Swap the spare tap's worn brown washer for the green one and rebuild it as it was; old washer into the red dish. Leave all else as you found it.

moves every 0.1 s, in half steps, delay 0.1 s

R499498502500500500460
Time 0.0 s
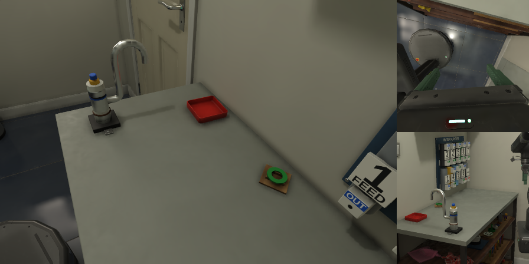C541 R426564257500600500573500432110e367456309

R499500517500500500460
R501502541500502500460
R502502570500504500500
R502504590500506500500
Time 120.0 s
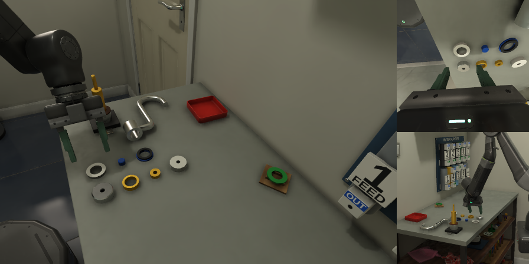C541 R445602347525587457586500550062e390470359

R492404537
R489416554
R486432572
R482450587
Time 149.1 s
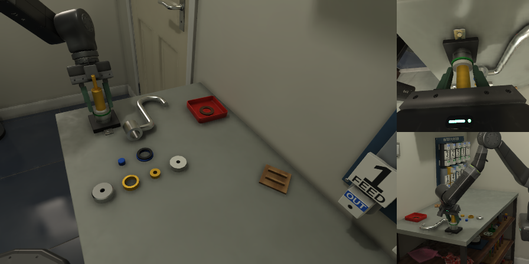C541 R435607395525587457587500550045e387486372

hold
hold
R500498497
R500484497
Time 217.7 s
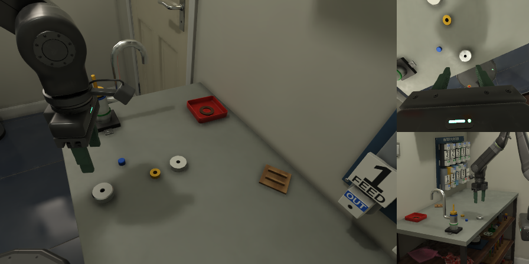C541 R453594333500600501516501401059e398460319

R500586493498486499500
R498564499500492500500
R497538500500496500500
R497514500
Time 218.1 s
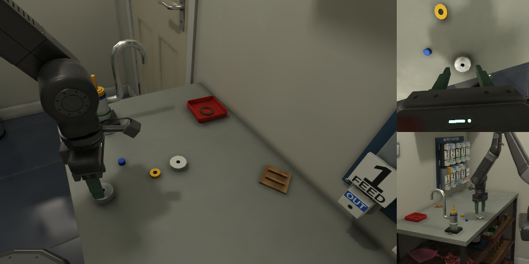C541 R454611331500600500525500403059e412469326

hold
hold
hold
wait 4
R497520500
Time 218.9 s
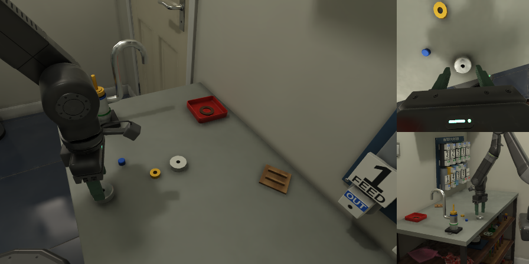C541 R453612332500600500526500403059e414470327

R497540500
R499542502
R500530500
R498516499
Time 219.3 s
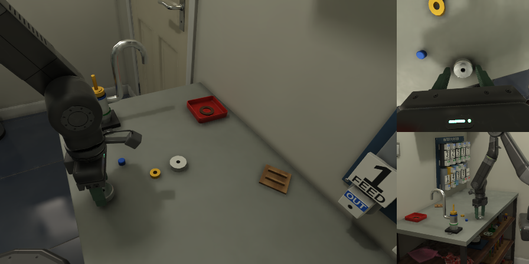C541 R453619332500600500526500403059e419474330

hold
hold
hold
R498498499500500500484
hold
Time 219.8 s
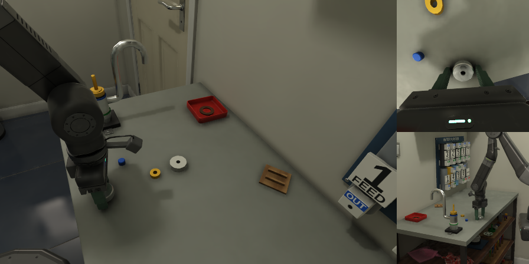C541 R453621332500600500526500403059e420476331

hold
hold
R497486500
R497462500500500500496
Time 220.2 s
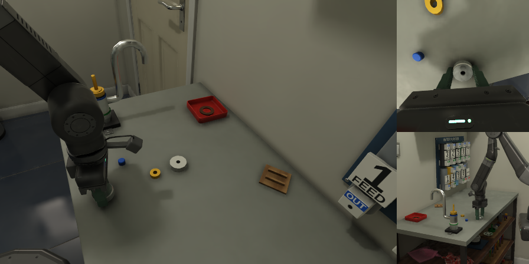C541 R453621332500600500526500403045e420476331

R498436499
R498412499
R497400500
R496396505
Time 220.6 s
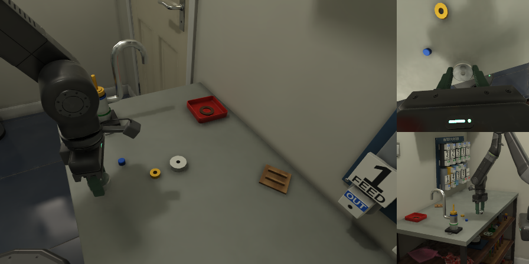C541 R454608332500600500526500403045e411467325

R495398514
R492400524
R486410542
R481422561
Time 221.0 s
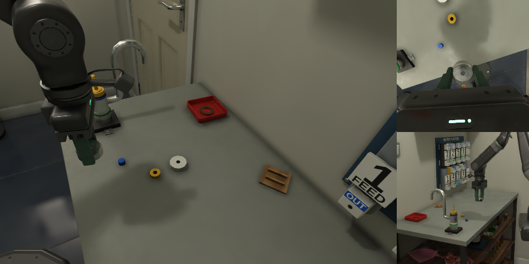C541 R452586335500600500526500403045e394458317

R476440577
R473460588
R470476595
R471488598
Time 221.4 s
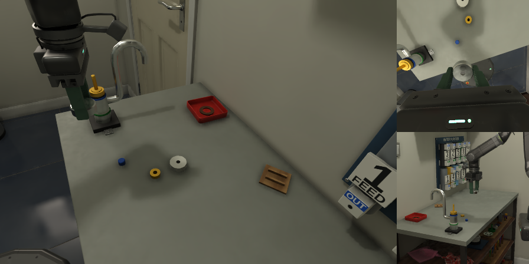C541 R448572351500600499526499403045e384455317

R469496600
R469500600
R471500598
R471500598
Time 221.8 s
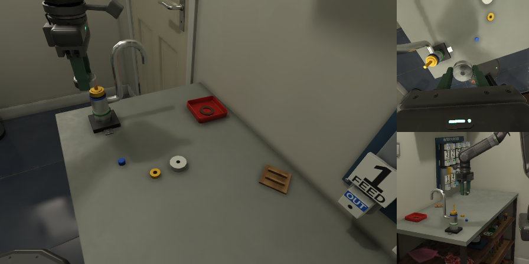C541 R441571373500600499526499403045e384457326

R473506592
R475516579
R482526554
R491536526
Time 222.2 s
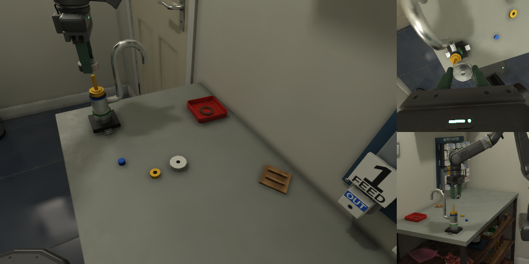C541 R435572393500600499526499403045e384461337

R497532508
hold
hold
hold
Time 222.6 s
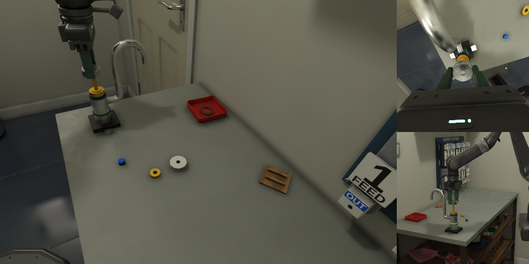C541 R434579397500600500526500403045e385464342

hold
hold
R500500497
hold
R500498497
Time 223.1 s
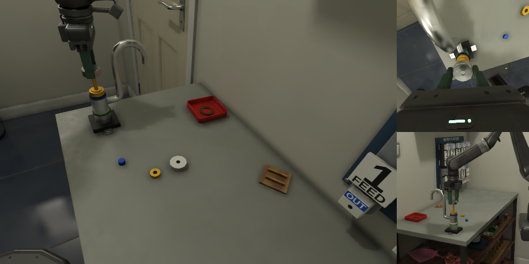C541 R434579397500600500526500403045e385464341

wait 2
R500504497501498498490
R501508498
R500510497500500500500
R500510497
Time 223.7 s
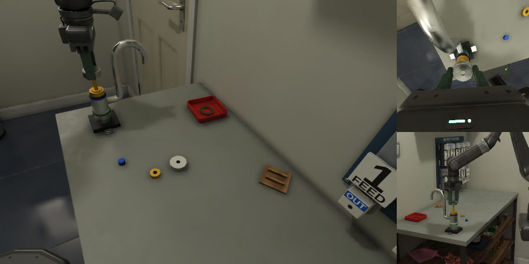C541 R434580397500600500527500404045e386464342

R498506499
hold
hold
hold
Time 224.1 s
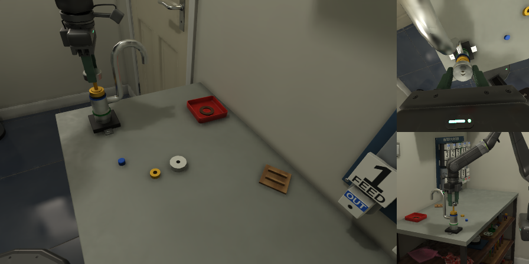C541 R434581397500600500526500403045e386464343

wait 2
R500514497
R500528497
R500536497
R498534499
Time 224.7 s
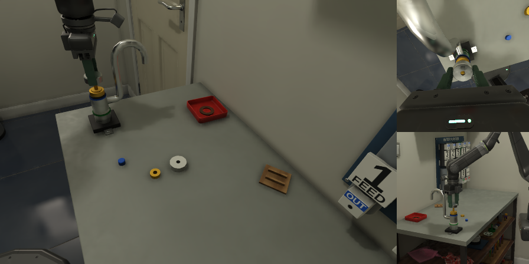C541 R434584396500600500526500403045e387465344

R498534499
R498534499
R500536497
R500534497
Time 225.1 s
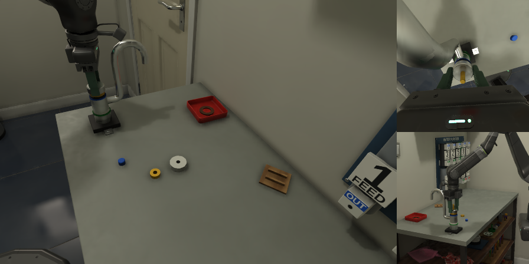C541 R434592397500600500526500403045e389468348

R500514497
R500504497
R500500497
hold
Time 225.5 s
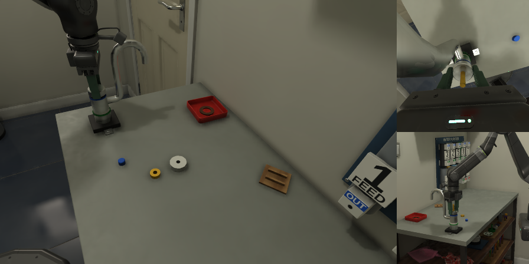C541 R435594397500600500526500404045e390469349

hold
R500500497500500500513
hold
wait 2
R498498499
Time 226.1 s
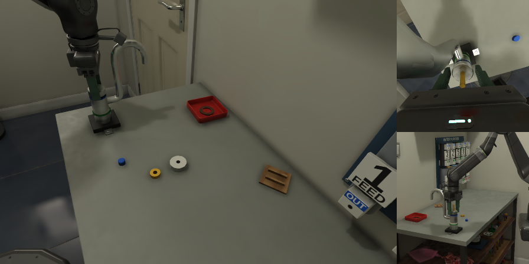C541 R435594397500600500526500404058e390469349

hold
R498484499
R500458497500498500500
R501434496500496500500
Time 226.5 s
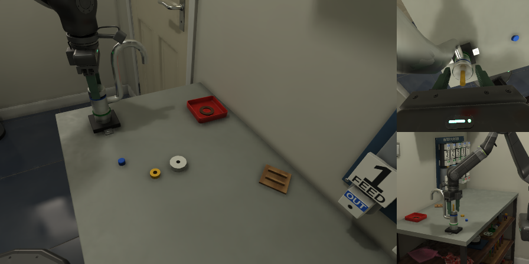C541 R434592397500600500526500404058e389469349

R505416494500496500500
R519424485500494500500
R544450468500494500500
R568478454500494500500
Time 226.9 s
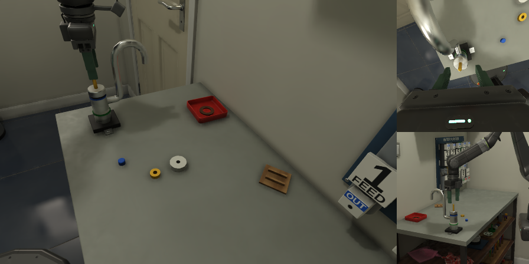C541 R438576394500600500530500405058e386463340

R584492443500494500500
R590498438500494500500
R590500438500494500500
R588500437498494499500
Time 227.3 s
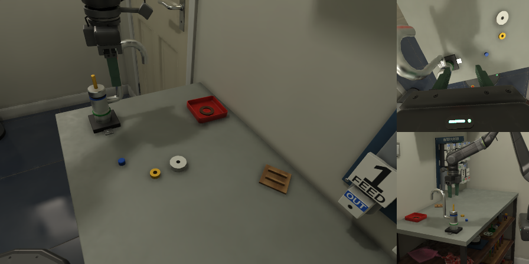C541 R456574382500600501535501406058e393464336

R588498437498494499500
R587504438500494500500
R589514439500494500500
R584530443500492497500
